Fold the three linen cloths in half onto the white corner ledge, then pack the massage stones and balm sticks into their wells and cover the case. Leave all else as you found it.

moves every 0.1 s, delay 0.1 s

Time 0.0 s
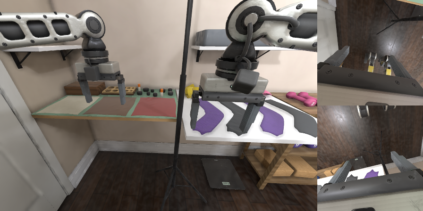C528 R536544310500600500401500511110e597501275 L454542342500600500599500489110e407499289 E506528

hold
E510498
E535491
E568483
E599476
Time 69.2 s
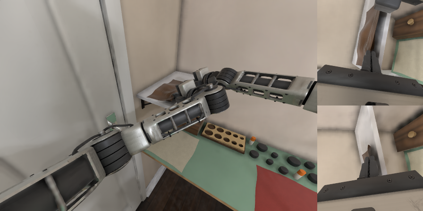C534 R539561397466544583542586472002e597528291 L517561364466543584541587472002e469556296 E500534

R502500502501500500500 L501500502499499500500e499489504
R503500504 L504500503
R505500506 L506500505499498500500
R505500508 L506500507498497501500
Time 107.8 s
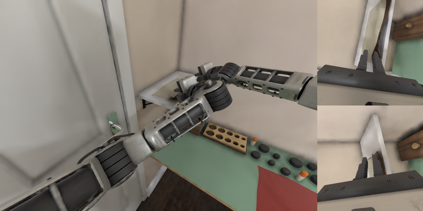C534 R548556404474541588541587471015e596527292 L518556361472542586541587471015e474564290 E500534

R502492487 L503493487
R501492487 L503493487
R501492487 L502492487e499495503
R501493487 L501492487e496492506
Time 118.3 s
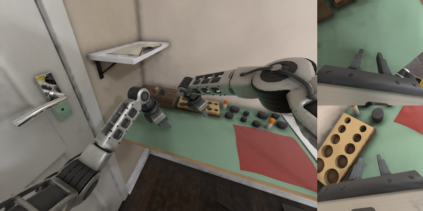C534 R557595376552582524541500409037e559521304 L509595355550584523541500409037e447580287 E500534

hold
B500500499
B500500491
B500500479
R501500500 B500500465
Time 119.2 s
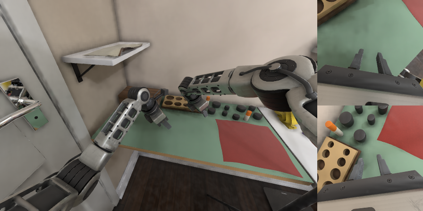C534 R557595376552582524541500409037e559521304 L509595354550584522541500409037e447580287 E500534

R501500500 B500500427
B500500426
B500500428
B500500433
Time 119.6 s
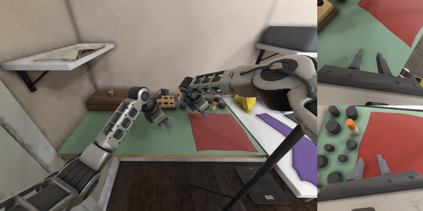C534 R557595376552582524541500409037e559521304 L510595354550584522541500409037e447579287 E500534

B500500440
B500500449
R499500500 B500500461
L499500500 B500500473
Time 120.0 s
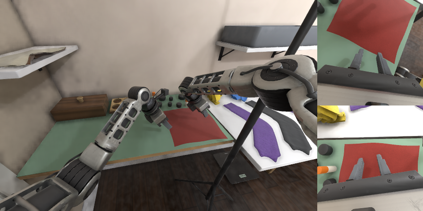C534 R557595376552582524541500409037e559521304 L509595354550584522541500409037e447579287 E500534

R498500500 B500500486
R498500501 L498500500
hold
hold
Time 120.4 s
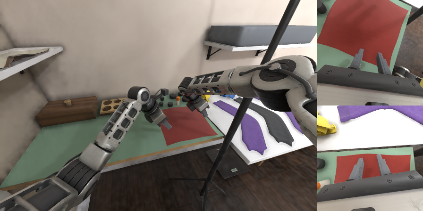C534 R557595376552582524541500409037e559521304 L509595354550584522541500409037e447580287 E500534

hold
hold
R500500500500501500500 L499500502500501500500
R500500500500503500500 L498500505500503500500
R500501500500505500500e498509501 L497501509500505500500
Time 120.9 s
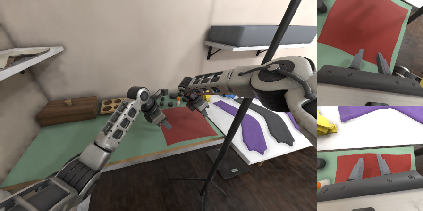C534 R557595376553582523540500408037e558522304 L509595355550584522539500408037e447579287 E500534

R501502499500507500500e498512501 L496502511500506500500
R502503499500507500500 L497503512500506500500
R500504500500507500500 L497504512500506500500
R500506500499506500500 L497506511500506500500
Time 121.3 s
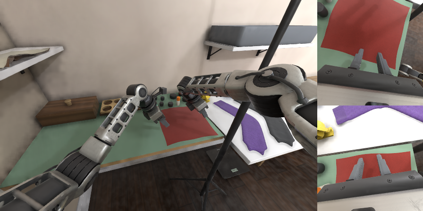C534 R557595376555582518531500405037e556527305 L507596360552584517531500405037e447574291 E500534

R501509501500505500500e494516501 L498508510500506500500
R501511501500503500500e496517500 L500510507e501494503
R503512501500502500500e497515500 L502512503e503500500
R503510501e498512500 L502511502
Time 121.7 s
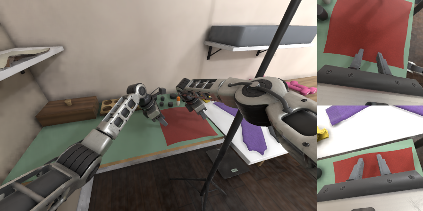C534 R558600376555582514525500403037e553534305 L507600363553584513525500403037e448572293 E500534

R502508501 L502508501
R501504501 L501504501
hold
R500500500
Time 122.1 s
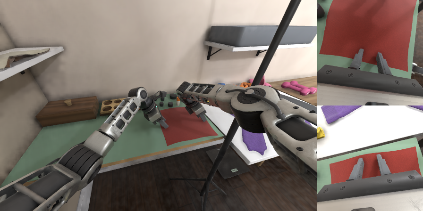C534 R558603377556582514524500403037e553536305 L508603364553584513525500403037e449572292 E500534

L500499500500501500500
hold
L500500500
hold
L501502500
L502503500
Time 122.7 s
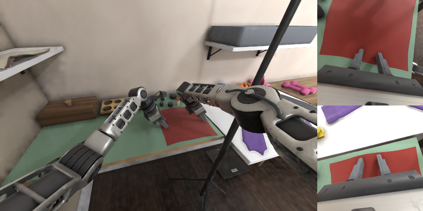C534 R558603377556582514524500403037e553536305 L508603364553584513524500403037e449572292 E500534

L502503500
L502504500
hold
L502504500
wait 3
R501501501
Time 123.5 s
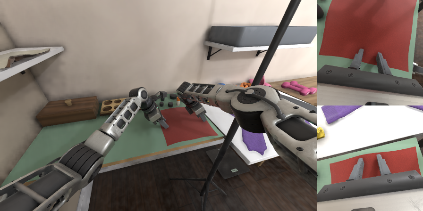C534 R558603377556582514524500403037e553536305 L508603364553584513524500403037e450572293 E500534

R501502501
R502503501
R502503501
R502504501
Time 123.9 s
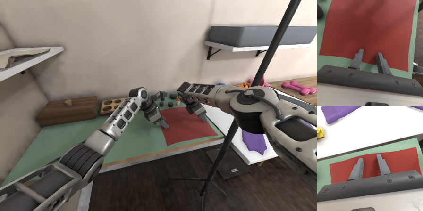C534 R559603377556582514524500403037e553537305 L508603364553584513524500403037e450572293 E500534

hold
hold
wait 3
R502504500500500500494 L502504500500500500494
hold
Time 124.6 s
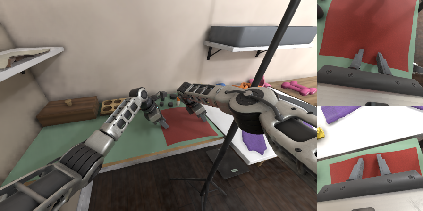C534 R559603377556582514524500403035e553537305 L508603364553584513524500403036e450572293 E500534

hold
hold
R502504501500500500496 L501504501499499500496
hold
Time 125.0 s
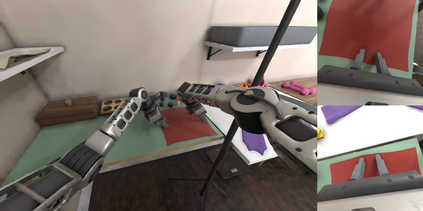C534 R559603377556582514524500403028e553537305 L508603364553584513524500403027e450572293 E500534

R501504501 L501504500500500501500
L501504500
R501504501500500500494 L501504500500500500494
hold
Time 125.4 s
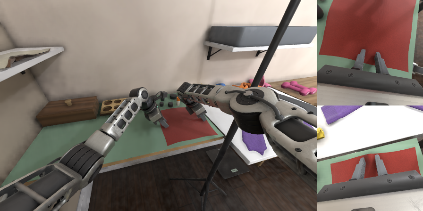C534 R559603377556582514524500403022e552537305 L508603364553584514524500403022e450572293 E500534

hold
hold
R501504500500500501495 L500504501499500500496
hold
R501504501500500500500
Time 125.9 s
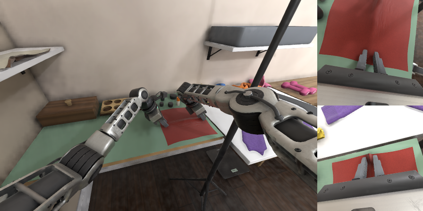C534 R559603377556582514524500403018e553537305 L508603364554583513524500403018e450572293 E500534

hold
R501504501500500500495 L500504500500500501494
hold
R501504500
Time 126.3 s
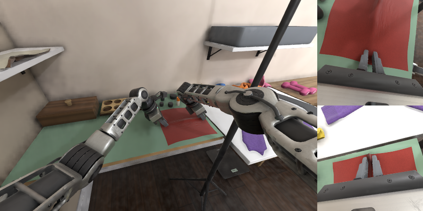C534 R559603377556582514524500403013e553537305 L509603364553584513524500403012e450572293 E500534

hold
R501504500500500500496 L500504500500500500497
hold
hold
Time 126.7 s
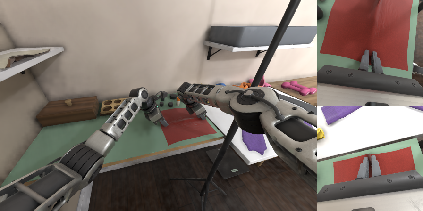C534 R559603377556582514524500403009e553537305 L509603364553583514524501403009e450572293 E500534

L500504501
R501504501500500501497 L500504501499499501497
hold
R501504501500500500505 L500504500500500500506
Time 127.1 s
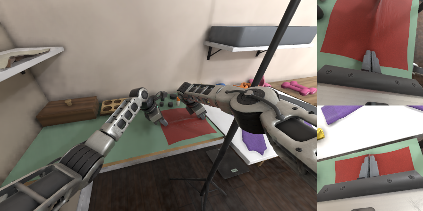C534 R559603377556582514524500403003e553537305 L509603364553584514525500403001e450572293 E500534

hold
R501504501500499500495 L500504500499500501495
R501504500 L500504500499500501500
hold
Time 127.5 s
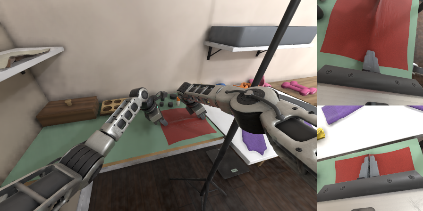C534 R559603377556582514525500403002e553537305 L509603364553584513524500403000e450572293 E500534

hold
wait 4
L498498500
L497496500500500500540
L497495500500500500500
